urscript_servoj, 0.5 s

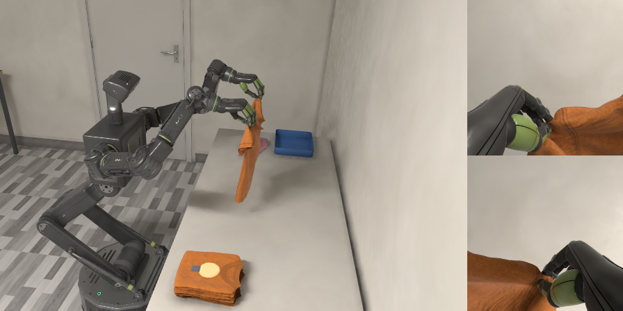R joints 112 32 -63 81 56 -75 39, 619 -147 1242, 57 8 -82, 81 11 58, 0, tips 16 45 122, 16 59 126, 4 55 125, -12 52 122, -27 53 109. L joints 102 25 -45 81 44 -84 32, 619 140 1241, 57 -7 -82, -81 11 -58, 0, tips 13 -46 121, 21 -58 125, 4 -56 124, -13 -51 122, -27 -53 109. Torso joints 279. Base. Camera 762 -1495 1827, -13 87 -47, 99 16 4
servoj([1.9612, 0.5516, -1.1076, 1.4111, 0.9739, -1.3069, 0.6805]) # right
rq_move(255) # right
set_thumb([0.016, 0.045, 0.122]) # right
set_index([0.016, 0.059, 0.126]) # right
set_middle([0.004, 0.055, 0.125]) # right
set_ring([-0.012, 0.052, 0.122]) # right
set_little([-0.027, 0.053, 0.109]) # right
servoj([1.7869, 0.4364, -0.7916, 1.4160, 0.7657, -1.4698, 0.5607]) # left
rq_move(255) # left
set_thumb([0.013, -0.046, 0.121]) # left
set_index([0.021, -0.058, 0.125]) # left
set_middle([0.004, -0.056, 0.124]) # left
set_ring([-0.013, -0.051, 0.122]) # left
set_little([-0.027, -0.053, 0.109]) # left
set_torso([0.279])
set_base([0.000, 0.000, 0.0000])

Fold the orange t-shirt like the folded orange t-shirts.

servoj([1.9594, 0.5528, -1.1072, 1.4088, 0.9746, -1.3045, 0.6783]) # right
set_thumb([0.020, 0.073, 0.106]) # right
set_index([0.020, 0.038, 0.117]) # right
set_middle([0.005, 0.047, 0.121]) # right
servoj([1.7873, 0.4337, -0.7932, 1.4125, 0.7641, -1.4681, 0.5605]) # left
rq_move(254) # left
set_thumb([0.020, -0.071, 0.107]) # left
set_index([0.020, -0.037, 0.116]) # left
set_middle([0.005, -0.047, 0.120]) # left
set_ring([-0.013, -0.052, 0.122]) # left
set_base([-0.004, 0.141, -0.2001])
